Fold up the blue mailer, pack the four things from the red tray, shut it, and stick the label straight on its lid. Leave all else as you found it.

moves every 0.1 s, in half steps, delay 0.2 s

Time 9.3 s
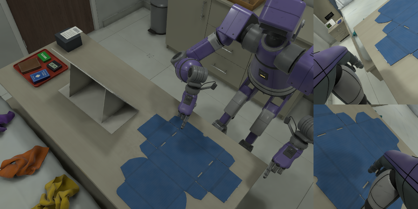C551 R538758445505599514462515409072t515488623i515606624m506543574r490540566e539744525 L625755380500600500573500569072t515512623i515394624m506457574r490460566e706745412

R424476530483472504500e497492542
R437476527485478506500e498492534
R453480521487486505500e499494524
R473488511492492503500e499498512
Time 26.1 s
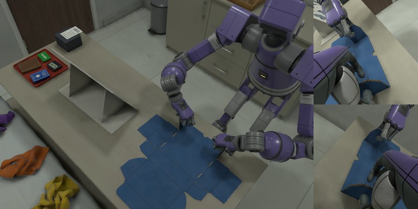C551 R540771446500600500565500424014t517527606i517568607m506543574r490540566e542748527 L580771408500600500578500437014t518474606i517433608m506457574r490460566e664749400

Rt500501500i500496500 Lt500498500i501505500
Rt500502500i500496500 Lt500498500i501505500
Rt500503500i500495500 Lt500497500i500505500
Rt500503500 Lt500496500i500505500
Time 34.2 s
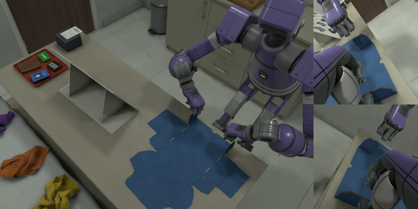C551 R547759451500600500561500420006t516519606i520536574m506544575r490540566e542748531 L587759408500600500576500435005t517481606i520465572m506457575r490460566e668746397

R405502447500508500500i500499499 L442502407500492500500
R409510452500506500500 L446510411500492500500
R411520454500506502500 L447522414
R410534456 L449534414498496502500
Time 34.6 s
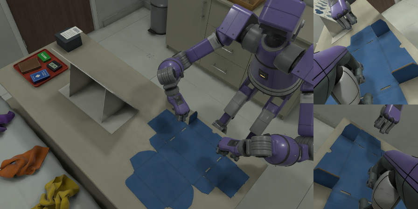C551 R527761440501600501556500417005t516519606i520535572m506544575r490540566e537742520 L575761389501600501580500440005t517481606i520465572m506457575r490460566e657741394

R412546456 L451544416
R412550458 L453550416
R418546461 L456548423
R448530476 L473530453
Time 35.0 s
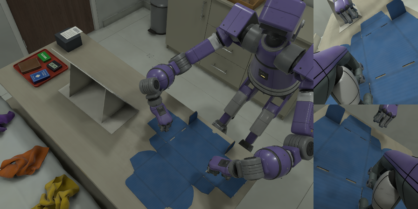C551 R511769431501600501555500417005t516519606i520535572m506544575r490540566e535736508 L567769373500600501580501440005t517481606i520465572m506457575r490460566e644735393

L490510485
hold
hold
R496534498 L498534498
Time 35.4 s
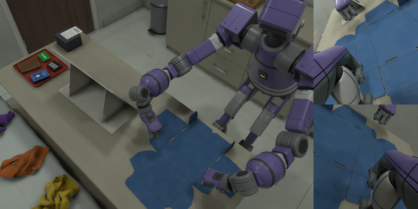C551 R505772428500600500555500417005t516519606i520535572m506544575r490540566e535732502 L563772367500600501580501440005t517481606i520465572m506457575r490460566e638732393

R497562494 L496562496
R501562494 L496562500
R502540496 L496540502
R507520495 L493520507
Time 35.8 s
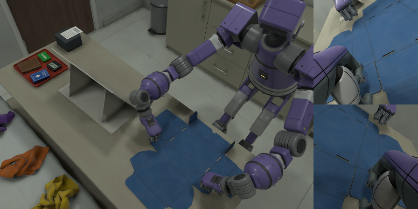C551 R505782427500600500555500417005t516519606i520535572m506544575r490540566e536734500 L562782367500600501580501441005t517481606i520465572m506457575r490460566e637734394

R511508487 L489506513
R514504483 L486506517
R514504483 L486506515
L487506513
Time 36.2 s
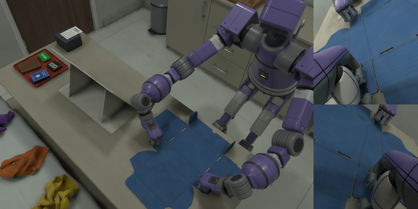C551 R506783426499600501555501416008t516517607i520535572m506544575r490540566e537734499 L561783368500600500581500441007t516483607i520465572m506457575r490460566e636734395

R511504489 L489506511
R509500489 L491500509
R509492489 L491492509
R509486489 L491486509
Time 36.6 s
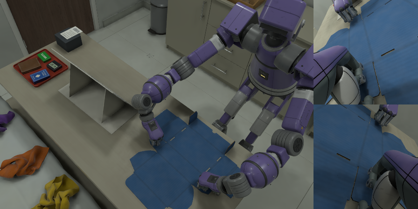C551 R506783425499600501555501417009t515515608i520535572m506544575r490540566e537734499 L560783369500600499580500441009t516485608i520465572m506457575r490460566e635734396

R509480489 L491480511
R511476489 L489476513
R513474487 L489476513
R516474484 L486474515
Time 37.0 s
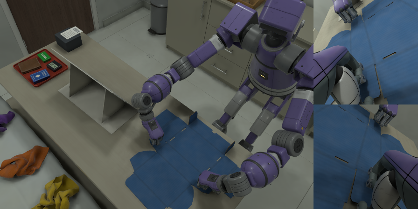C551 R507780425499600501555501417010t515514609i520535572m506544575r490540566e537734499 L560780369500600500580500441010t515486609i520465572m506457575r490460566e636734395

R518474480 L482474518
R521476478 L479476522
R523478474 L477478526
R525486473506500503500 L475484527499500494500
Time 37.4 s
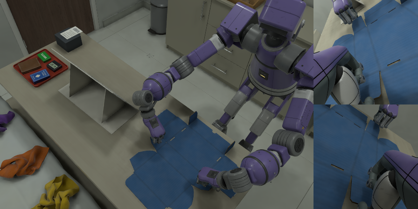C551 R509773423499600501555501417010t515514608i520535572m506544575r490540566e536733498 L558773371500600499580500441010t515486609i520465572m506457575r490460566e635733395

R527492471511500505500 L473492529493500487500
R530498469517500508500 L470498531490500485500
R530504467519500510500 L470506531488500483500
R528512469519500512500 L471512529486500480500
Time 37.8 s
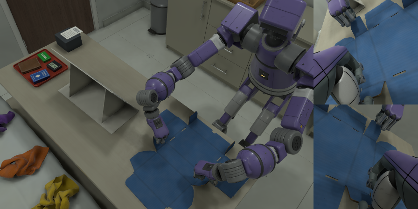C551 R512768419494599508555510417009t515516607i520535572m506544575r490540566e537730494 L555768375508600494580490441008t516484607i520465572m506457575r490460566e631730395

R525518471519500510500 L473518527488500481500
R523524474519500508500 L475522525490500481500
R516522480515500506500 L482522518494500485500
R507506493500500498500 L493506507502500500500
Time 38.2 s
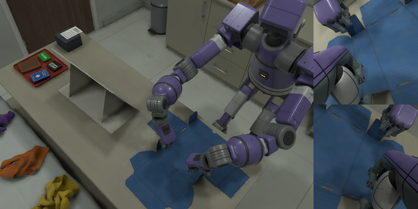C551 R518767413484596523553528420005t516520606i520535572m506544575r490540566e540725485 L549767381523596483577472443004t516480606i520465572m506457575r490460566e622725398

R493486507483500488500 L507488493512500515500
R473478529476500483500 L527478471518500522500
R456480547476500483500 L544480453519500524500
R449506557476502483500 L552506446519500524500
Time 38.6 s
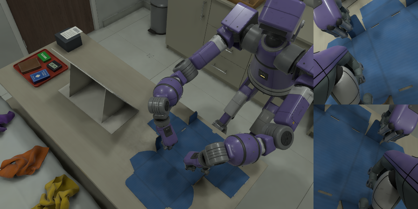C551 R516765415489598515554518418005t516519606i520535572m506544575r490540566e538727489 L550765379515598489579482441005t516481606i520465572m506457575r490460566e626727397

R450532553478500483500 L550534447518500522500
R471562529487500490500 L528562469511500513500
R494574503 L503572494
R514550483500500500500 L484548514
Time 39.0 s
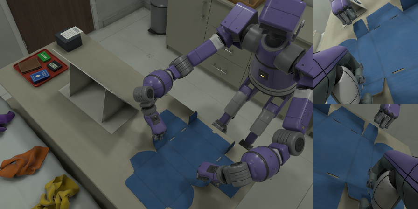C551 R507771424500600500555500417005t516519606i520535572m506544575r490540566e536732499 L559771370500600500580500440005t516481606i520465572m506457575r490460566e636732394

R521512476 L479512522500498500500
R521486476496506498500 L477486524502492502500
R521474476492514497500 L477476522504486504500
R519474474491522495500 L473474521505480509500
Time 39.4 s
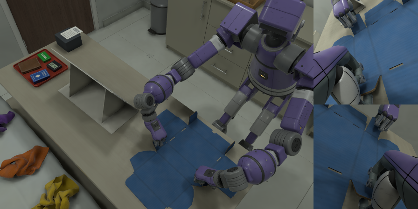C551 R511776420501600499554499416005t516519606i520535572m506544575r490540566e538734497 L555776374499600501582502442005t516481606i520465572m506457575r490460566e634734396

R521476470489526495500 L471476521507474511500
R522482466489528495500 L469482523507472513500
R524490464487528494500 L467488526507472513500
R524498466487526494500 L469498529505472513500
